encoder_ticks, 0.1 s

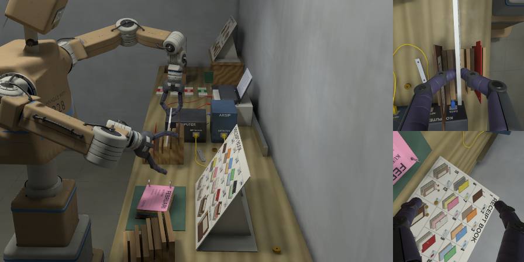R joints 73 18 -103 113 -12 -62 84, 444 34 204, 71 49 -50, 26 48 84, 119, tips 0 -68 146, 0 68 147. L joints 111 41 -124 68 -77 35 115, 434 390 224, -10 -20 -97, -100 0 10, 0, tips 0 9 145, 0 -7 145. Torso joints 551. Base. Camera 510 -1379 859, 2 93 -37, 100 -1 2
2881,2251,876,3332,1914,1341,3008,119,0,-68,146,0,68,147,3313,2517,639,2819,1169,2441,3358,0,0,9,145,0,-7,145,551,0,0,2048

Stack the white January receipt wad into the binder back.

2881,2250,872,3331,1918,1341,3006,119,0,-68,147,0,68,147,3285,2463,645,2819,1215,2498,3442,0,0,-20,127,0,33,115,552,0,0,2048
